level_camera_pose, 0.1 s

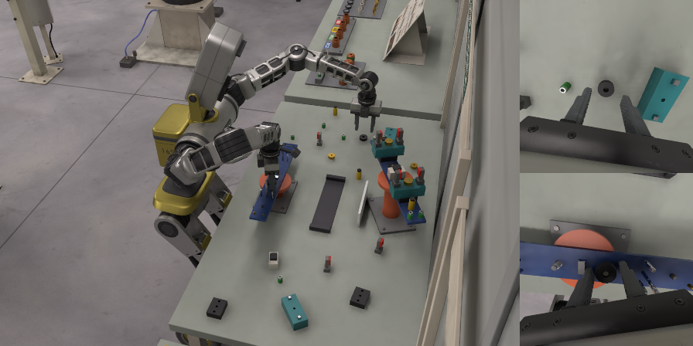R -25 1256 1445, 0 100 0, 4 0 -100, 41. L 341 1298 1791, 0 100 0, 95 0 -30, 48. Base. Camera 2206, -3 64 76, 100 5 0
R494814611500600500504500400041 L585825698500600500595500470048 B500500500

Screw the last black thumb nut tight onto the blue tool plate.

R494814611500600500552500415041
